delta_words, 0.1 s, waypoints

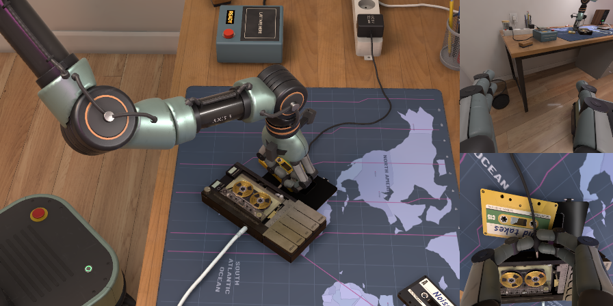R 65 1119 925, 7 100 1, 77 -5 -63, 5, tips 0 -12 130, 12 9 131, -12 10 131. L -472 1059 1667, 84 28 -46, -49 4 -87, 126, tips 0 75 145, 12 -74 147, -12 -74 147. Camera 1137, -3 75 67, 100 4 0

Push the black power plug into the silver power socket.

R down 1 near 1 cw 2 tipleft 2 close 5t500514492i500488492m500485491 L right 0
